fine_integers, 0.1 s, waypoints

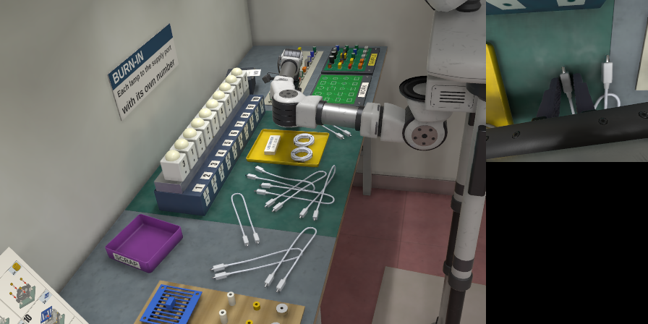R 727 -352 14, 17 3 -98, 20 -98 0, 20. Base. Camera 209 1192 926, 35 -75 -56, -93 -34 -13
72664,-35183,1440,-30968,-3112,-2753,2008,0,0,0

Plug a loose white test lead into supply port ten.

72695,-35094,1493,-30993,-3031,-2613,7,-10,4,-2
